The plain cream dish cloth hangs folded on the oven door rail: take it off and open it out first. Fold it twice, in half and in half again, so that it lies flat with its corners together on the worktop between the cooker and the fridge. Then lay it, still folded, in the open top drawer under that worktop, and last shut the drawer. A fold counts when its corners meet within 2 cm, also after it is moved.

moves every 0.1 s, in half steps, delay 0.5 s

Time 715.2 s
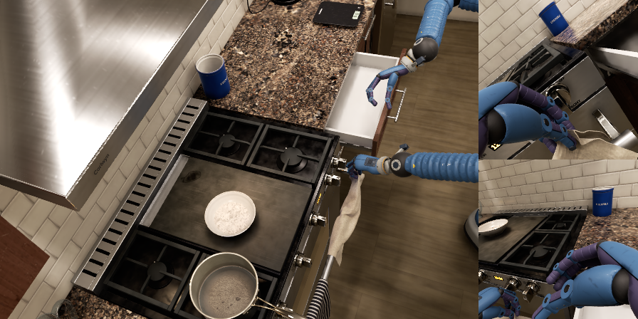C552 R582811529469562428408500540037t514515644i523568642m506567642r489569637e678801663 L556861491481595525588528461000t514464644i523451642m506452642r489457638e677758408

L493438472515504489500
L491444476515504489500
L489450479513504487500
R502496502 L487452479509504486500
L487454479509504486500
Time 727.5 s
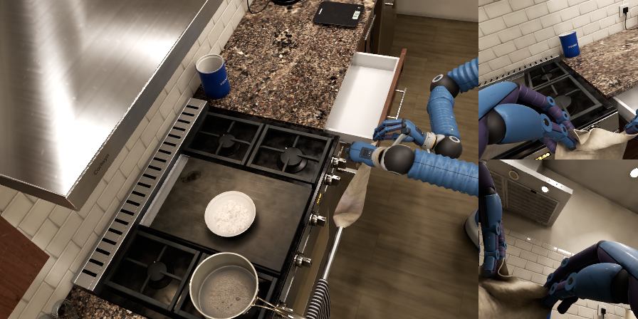C552 R571813491405529511478412542000t513538644i523545642m506548643r489541637e662861587 L555808473506588548591515461000t514464644i523451642m506452642r489457638e684766387

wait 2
Lt502480497i497511495m500506497
Lt502490499i498505497m500501498r500495500
Lt501503500i499496499m500495499r500491499
Lt501510500i500493500m500492500r500491499
Lt501512500i500493500m500493500r500490500
Lm500496501
Lt500503500i500499500m500499500
Lt500501500
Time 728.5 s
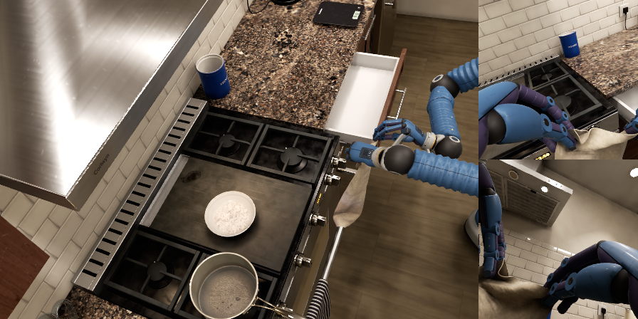C552 R571813491405529511478412542000t513538644i523545642m506548643r489541637e662861587 L555809473506588548591515461000t514464644i523450642m506450642r489454638e684766387

Lt500503500i500498500m500498500r500497500
Lt500507500i500494500m500494500r500493500
Lt500508500i500493500m500493500r500493500
hold
hold
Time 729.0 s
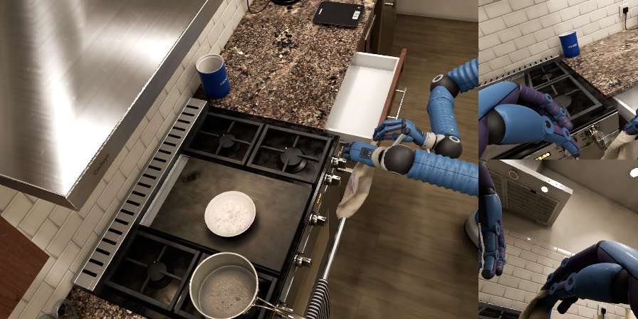C552 R571813491405529511478412542000t513538644i523545642m506548643r489541637e662861587 L555809473506588548591515461016t515473644i523443642m506443642r489443637e684766387

Lt500501500
R504490500506500502500 L503484486
R508478502516500503500 L500454456e500490498
R512466503526498505500 L498428428e504476492
R514462503530496506500 L500420418e507476490
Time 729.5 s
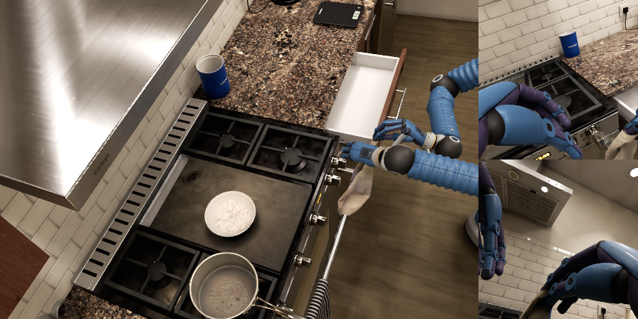C552 R571813491405529511478412542000t513538644i523545642m506548643r489541637e662861587 L555809473506588548591515461030t515481644i523436642m506436642r489435637e684766387

R512456503532498506500 L502424420500502504500e507484488
R514450505536500506500 L508440425503504510500e515498475
R516442505540500504500 L514454429503504520500
R516420509542502504500 L521458439506508532500
R520420509546504502500e472442537 L529478444508510540500
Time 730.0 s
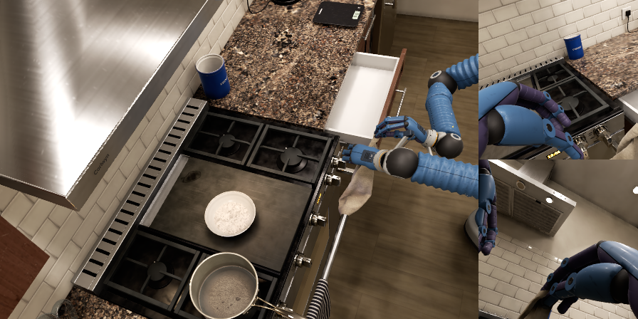C552 R572809492404525514480406529000t513538644i523545642m506548643r489541637e660858590 L554799462506588548591515461031t515482644i523436642m506435642r489435637e686763385

R520414509546504504500e468434538 L529486448510510546500
R521412511546504504500e472432537 L529484446510510546500
R521412513546504502500e476432537 L531486448510510544500
R521410513548504502500e478428537 L531484448510510546500
R521412513548504504500e480428537 L529488450510512546500
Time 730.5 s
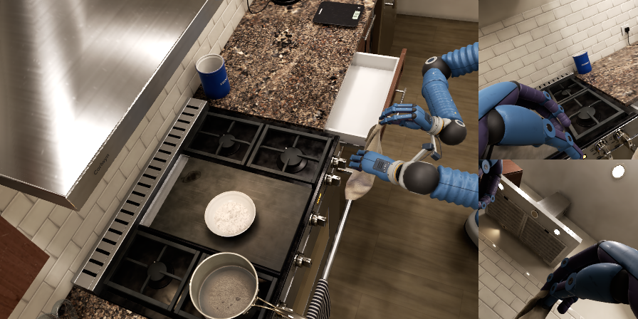C552 R575795494404516521483401498000t513538643i523545642m506548643r489541637e655847599 L555785445495587550586529458031t515482644i523436642m506435642r489435637e694762372

R521414513546504504500e482426535 L530492452508512544500
R519414513546506502500e484422535 L528498459510510542500
R519416513546506502500e487422529 L528500465512508537500
R517424511544510502500e487428521 L527504471513504525500
R517432511544514500500 L523506479515502515500
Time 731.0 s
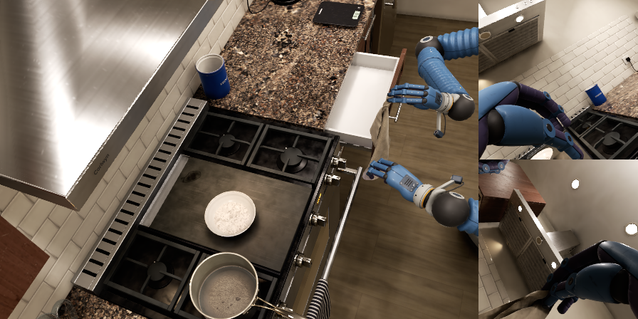C552 R580769498405500530485414452000t512538643i523544642m506548643r489541637e647828610 L562781430463572559558567454031t515482644i523436642m506435642r489435637e707783356

R515434511544516500500 L523506485517500511500
R513432511542516500500 L523510487517500511500e511574525
R514432509542514500500 L523512489517500511500e508580536
R515432511544514500500 L524512491517502511500
R515434513544516498500 L524512491517500513500
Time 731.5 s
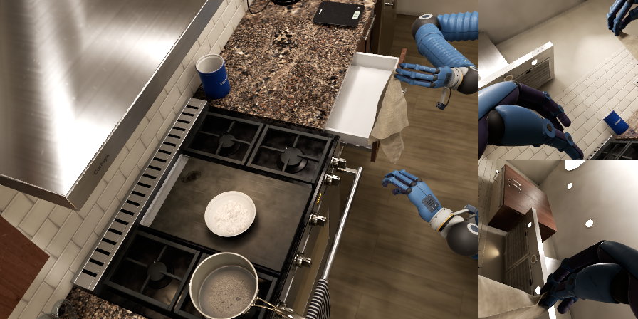C552 R584749501407486533482438424000t512539643i523544642m506548643r489541637e643807619 L567780421448553567532585458031t515482644i523436642m506435642r489435637e714808355

R512444509536514498500 L520510491513500511500e506560534
R508466504520506499500 L512504495
L504498498502500502500
hold
hold
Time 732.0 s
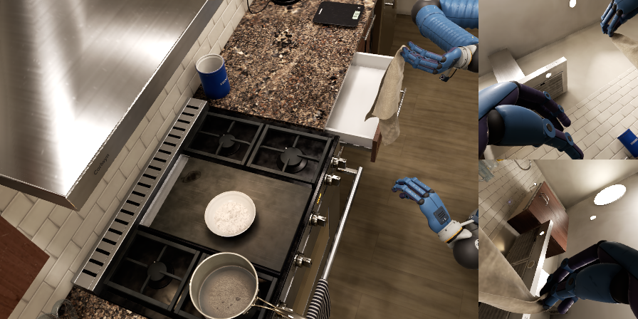C552 R588729505413470538468477408000t512539643i523544642m506549644r489541637e641788622 L573782417443535574522594472031t515482644i523436642m506435642r489435637e719826360

hold
hold
R506496498
hold
hold
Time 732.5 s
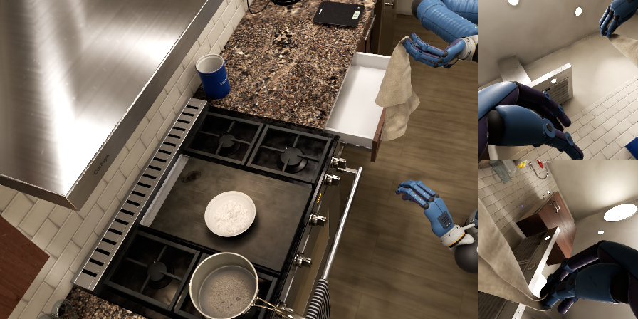C552 R589724506414466538464489407000t511539643i523543642m506549644r489541637e640781622 L574783417441530575518596477031t515482644i523436642m506435642r489435637e720834363

hold
hold
hold
hold
hold
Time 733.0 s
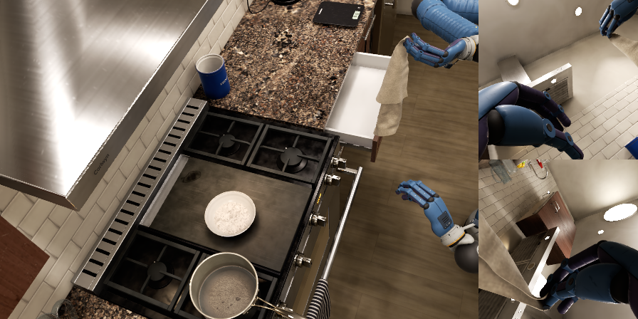C552 R589724506414466538464489407000t511539643i523543642m506549644r489541637e640781622 L574783417441530575518596477031t515482644i523436642m506435642r489435637e720834363

hold
hold
hold
hold
hold
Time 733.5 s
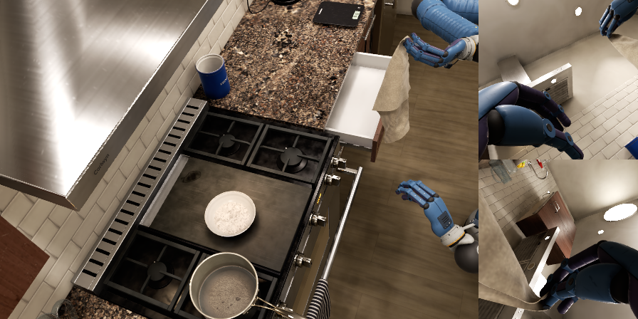C552 R589724506414466538464489407000t511539643i523543642m506549644r489541637e640781622 L574783417441530575518596477031t515482644i523436642m506435642r489435637e720834363

hold
hold
hold
hold
hold
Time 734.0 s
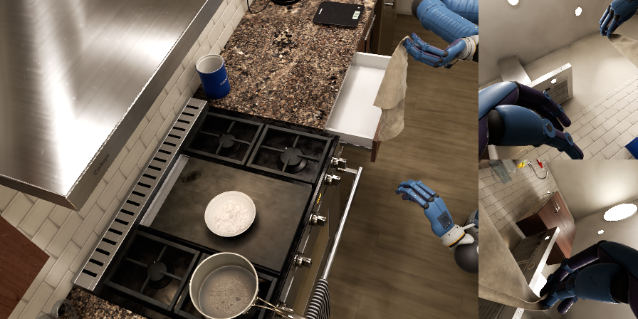C552 R589724506414466538464489407000t511539643i523543642m506549644r489541637e640781622 L574783417441530575518596477031t515482644i523436642m506435642r489435637e720834363

hold
hold
hold
hold
hold
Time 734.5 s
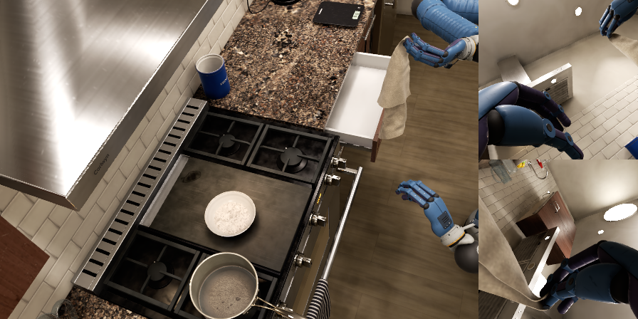C552 R589724506414466538464489407000t511539643i523543642m506549644r489541637e640781622 L574783417441530575518596477031t515482644i523436642m506435642r489435637e720834363

hold
hold
hold
hold
hold
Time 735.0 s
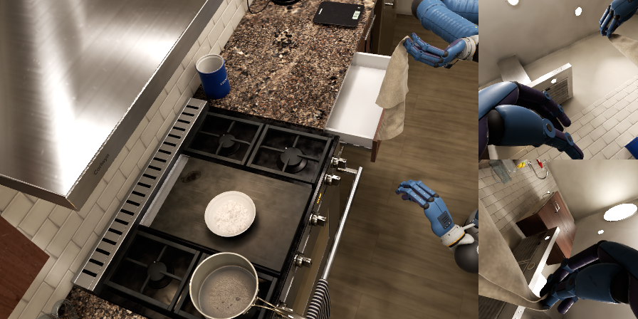C552 R589724506414466538464489407000t511539643i523543642m506549644r489541637e640781622 L574783417441530575518596477031t515482644i523436642m506435642r489435637e720834363

hold
hold
hold
hold
hold
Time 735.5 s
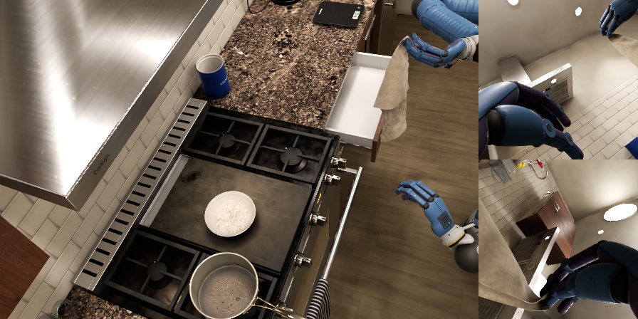C552 R589724506414466538464489407000t511539643i523543642m506549644r489541637e640781622 L574783417441530575518596477031t515482644i523436642m506435642r489435637e720834363

hold
hold
hold
hold
hold
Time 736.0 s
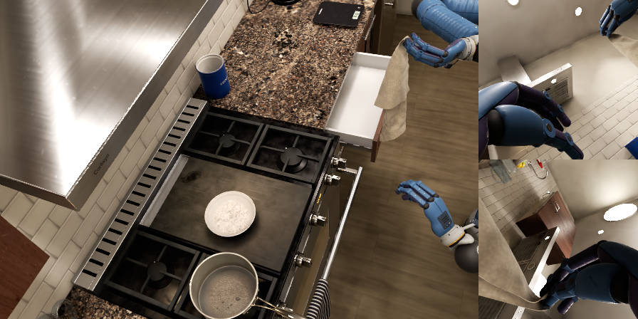C552 R589724506414466538464489407000t511539643i523543642m506549644r489541637e640781622 L574783417441530575518596477031t515482644i523436642m506435642r489435637e720834363

hold
hold
hold
hold
hold
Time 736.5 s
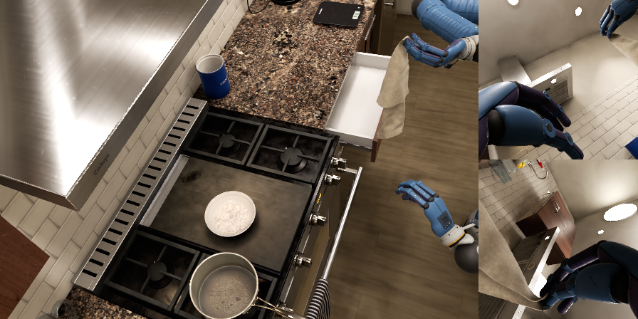C552 R589724506414466538464489407000t511539643i523543642m506549644r489541637e640781622 L574783417441530575518596477031t515482644i523436642m506435642r489435637e720834363

hold
hold
hold
hold
hold
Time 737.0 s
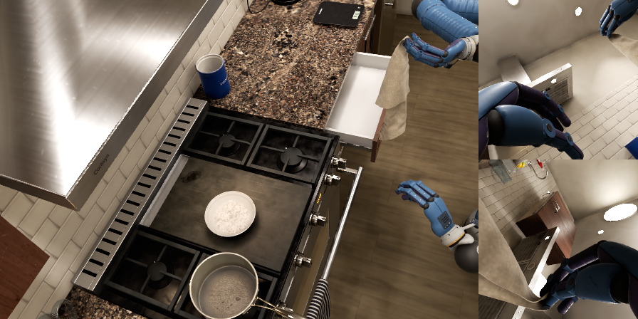C552 R589724506414466538464489407000t511539643i523543642m506549644r489541637e640781622 L574783417441530575518596477031t515482644i523436642m506435642r489435637e720834363

hold
hold
hold
hold
hold
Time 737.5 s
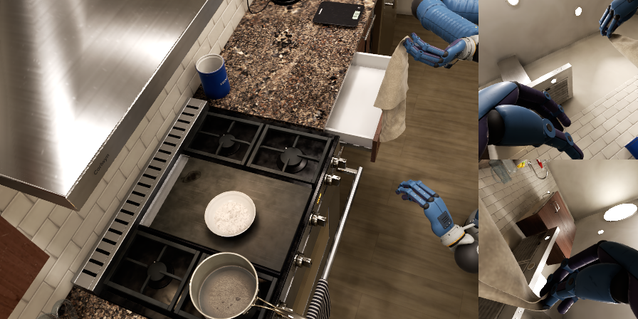C552 R589724506414466538464489407000t511539643i523543642m506549644r489541637e640781622 L574783417441530575518596477031t515482644i523436642m506435642r489435637e720834363

hold
hold
hold
hold
hold
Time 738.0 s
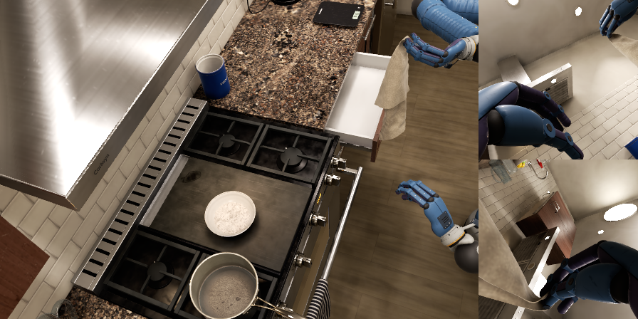C552 R589724506414466538464489407000t511539643i523543642m506549644r489541637e640781622 L574783417441530575518596477031t515482644i523436642m506435642r489435637e720834363

hold
hold
hold
hold
hold
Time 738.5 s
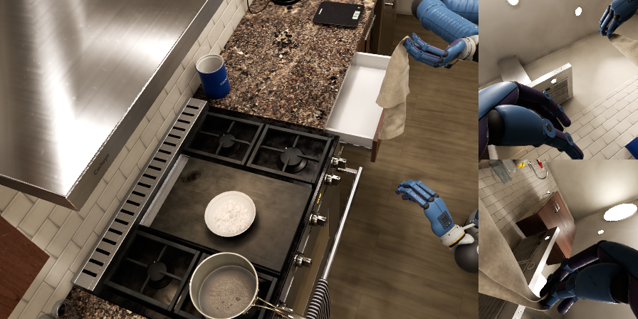C552 R589724506414466538464489407000t511539643i523543642m506549644r489541637e640781622 L574783417441530575518596477031t515482644i523436642m506435642r489435637e720834363

hold
hold
hold
hold
hold
hold
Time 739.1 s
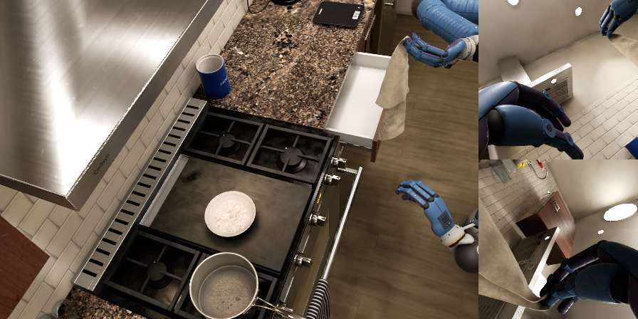C552 R589724506414466538464489407000t511539643i523543642m506549644r489541637e640781622 L574783417441530575518596477031t515482644i523436642m506435642r489435637e720834363

hold
hold
R502494500496502492500
R500492500493504484500
R500490498491504482500e489484481
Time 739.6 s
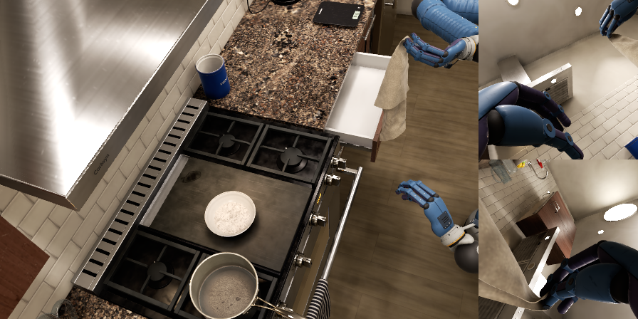C552 R589724506414466538464489407000t511539643i523543642m506549644r489541637e640781622 L574783417441530575518596477031t515482644i523436642m506435642r489435637e720834363

R498490500491504480500e489486479
R498490502491504480500
R498494500491502480500
R498490500491502480500
R498490500491504480500
R498490500491504480500
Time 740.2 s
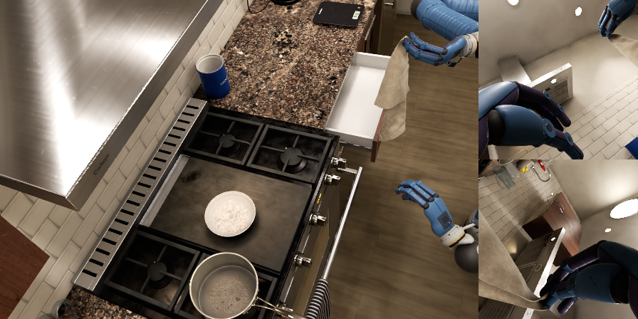C552 R588724506412475541461488409000t511539643i523543642m506549644r489541637e639779620 L574783417441530575518596477031t515482644i523436642m506435642r489435637e720834363

R498492500491504480500
R498492502489504481500
R498490502489502481500
R498492500491502480500 L504496500
R498492500491504480500
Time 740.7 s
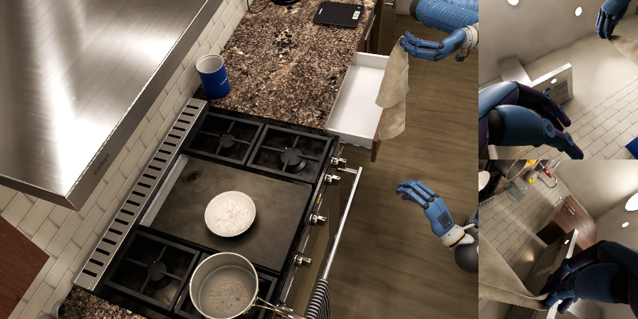C552 R587724507411494544457488411000t511539643i523543642m506549644r489541637e636776614 L574783417441530575518596477031t515482644i523436642m506435642r489435637e720834363

R496492502491504480500
R496490502491502480500
R496492502491502480500
R496492502491504480500
R496492502491504480500e495488480
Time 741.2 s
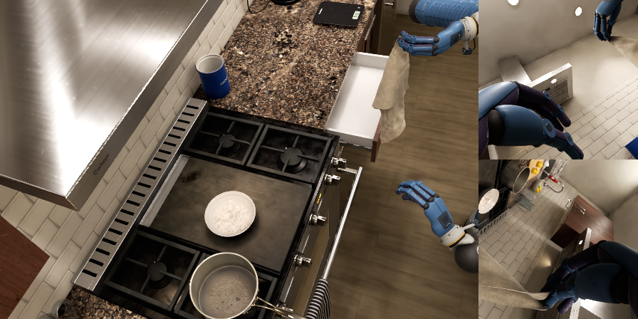C552 R585723508413516547451489413000t511539643i523543642m506549644r489541637e634774609 L574783417441530575518596477031t515482644i523436642m506435642r489435637e720834363

R496490500491504480500
R496490502491504480500
R496496502491502480500
hold
hold
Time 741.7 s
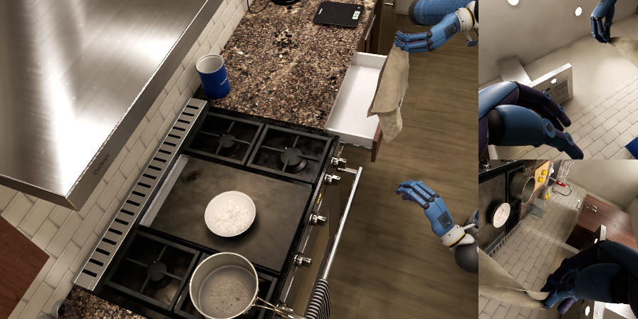C552 R584724509420536547447491416000t511539643i523543642m506549644r489541637e632772603 L575783417441530575518596477031t515482644i523436642m506435642r489435637e720834363

R504496500500500500500
hold
hold
R504496498
hold
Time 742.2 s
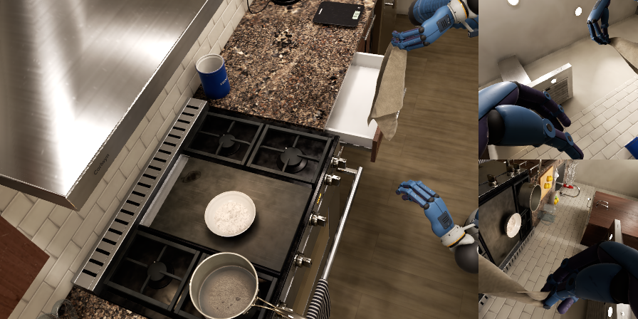C552 R582723509428552546443494418000t511539643i523543642m506549644r489541637e631770600 L574783417441530575518596477031t515482644i523436642m506435642r489435637e721834364

hold
hold
hold
hold
hold
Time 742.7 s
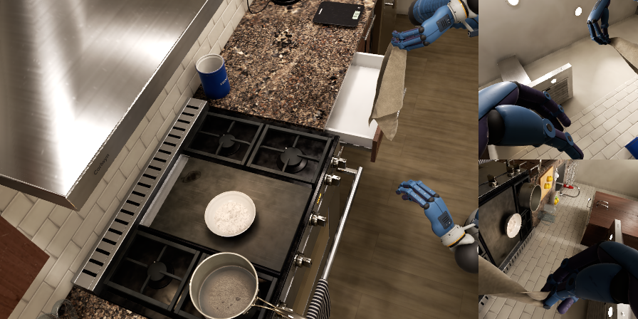C552 R582723509428552546443494418000t511539643i523543642m506549644r489541637e631770600 L575783417441530575518596477031t515482644i523436642m506435642r489435637e721834364

hold
hold
hold
hold
hold
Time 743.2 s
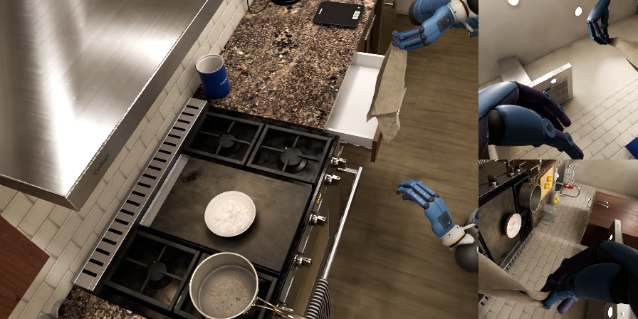C552 R582723509428552546443494418000t511539643i523543642m506549644r489541637e631770599 L575783417441530575518596477031t515482644i523436642m506435642r489435637e721834364

hold
hold
hold
hold
hold
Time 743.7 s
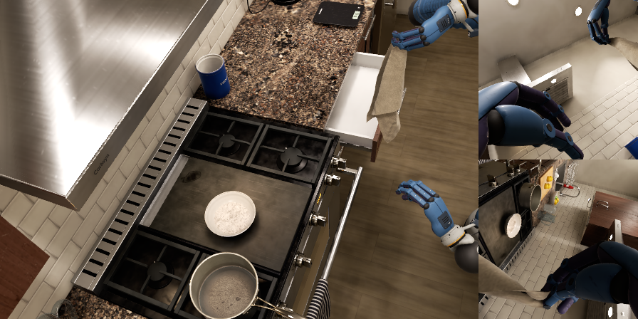C552 R582723509428552546443494418000t511539643i523543642m506549644r489541637e631770599 L575783417441530575518596477031t515482644i523436642m506435642r489435637e721834364

hold
hold
hold
R500498506500512500500 L517500521488492509500
R497502514500522500500 L530504543477484517500
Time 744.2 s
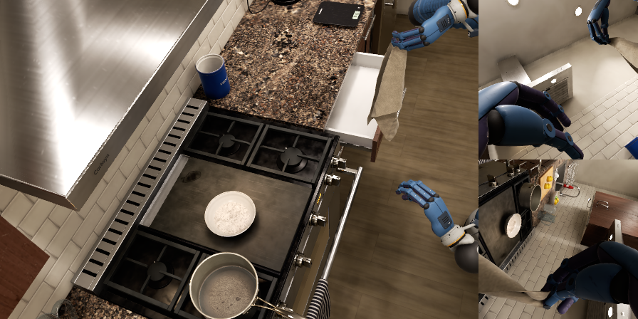C552 R582723509428552546443494418000t511539643i523543642m506549644r489541637e631770600 L575783417441530575518596477031t515482644i523436642m506435642r489435637e721834364

R497502514500526500500 L535504550471482520500
R495502516500528500500 L535502550469482520500
R495502516500528500500 L535506548471480522500e525504475
R495502516500526500500 L535508550471482522500e523500475
R495504514500526500500e500484492 L533508550471482520500e521490475
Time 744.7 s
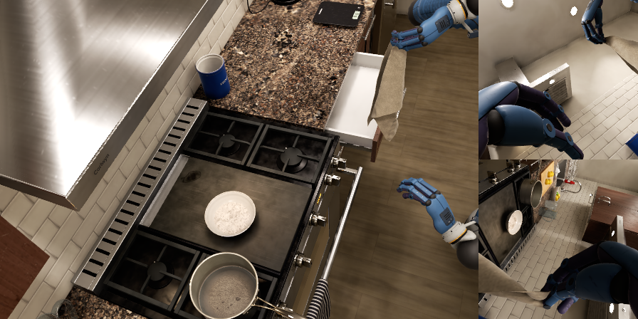C552 R582724510429552548441494420000t511539643i523543642m506549644r489541637e631769599 L575784418439531573516595474031t515482644i523436642m506435642r489435637e722835363

R495498514500526502500e511440517 L533502550471482520500e519474471
R497500514500526502500e522400539 L533506550471482520500e516454461
R497502516500524500500e530390539 L533506550471482520500e512428451
R497500512498518500500e523418523 L524502537479486515500e504422458
R498500506498512500500e514452509 L515500521486492509500
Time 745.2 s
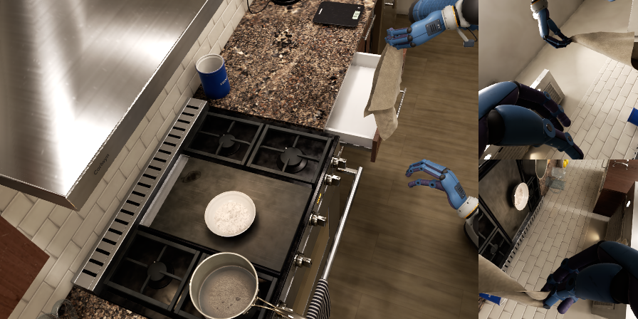C552 R580726516445552565421494439000t511539643i523544642m506549644r489541637e630768595 L584787432420534549505585448031t515482644i523436642m506435642r489435637e730836356

R498500502500508498500e508470502 L511498523490498507500
R498498502500506498500e508470500 L511498523492498504500e491408476
R500496504498506500500e510470501 L513500517492494504500e493386474
R502496506498508500500e508472500 L515496513490492507500e491404484
R502496506500510500500e512460495 L517502523488492507500e486424497
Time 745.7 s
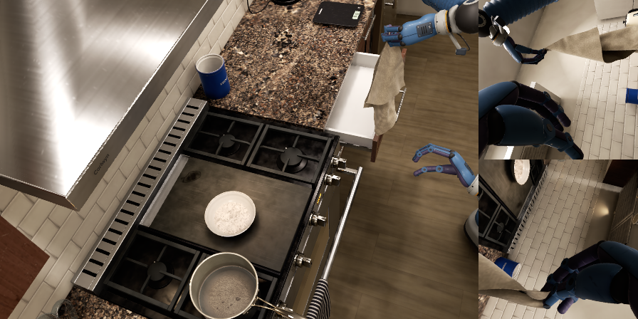C552 R580727520459552575410493456000t511539643i523544642m506549644r489541637e635745603 L590789442409529529502572431031t515482644i523436642m506435642r489435637e735819343

R498498506500518500500e522432491 L520504537481488513500e474408505
R496500508500520502500e526426491 L529508557471482520500e461390518
R499498512498512502500e520452497 L538510574465478522500
R501500512e512476503 L543512588461476524500
R501500512e506490504 L543516594461474526500
